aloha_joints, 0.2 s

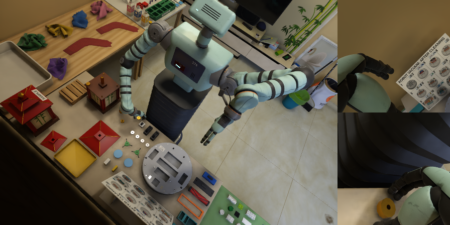R joints 18 29 -60 74 97 -77 -83, 226 -130 14, 0 0 -100, -68 73 0, 44, tips 12 11 105, 20 68 105, 5 68 105. L joints 11 137 10 122 134 -61 58, 365 294 640, 1 0 -100, -100 -1 -1, 81, tips 13 10 103, 18 -89 104, 3 -90 105. Torso joints 440. Base. Camera 816 234 1320, -51 -15 -85, -59 77 22
[0.196, 2.399, 0.182, 2.124, 2.342, -1.066, 1.009, 1.00, 0.013, 0.010, 0.103, 0.018, -0.089, 0.104, 0.003, -0.090, 0.105, 0.321, 0.507, -1.041, 1.299, 1.697, -1.344, -1.448, 0.55, 0.012, 0.011, 0.105, 0.020, 0.068, 0.105, 0.005, 0.068, 0.105, 0.440, 0.000, 0.000, 0.000]

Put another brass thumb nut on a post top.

[0.196, 2.399, 0.182, 2.124, 2.342, -1.066, 1.009, 1.00, 0.013, 0.010, 0.103, 0.018, -0.089, 0.104, 0.003, -0.090, 0.105, 0.321, 0.507, -1.042, 1.301, 1.696, -1.344, -1.447, 0.44, 0.012, 0.016, 0.105, 0.020, 0.063, 0.105, 0.005, 0.063, 0.105, 0.440, 0.000, 0.000, 0.000]
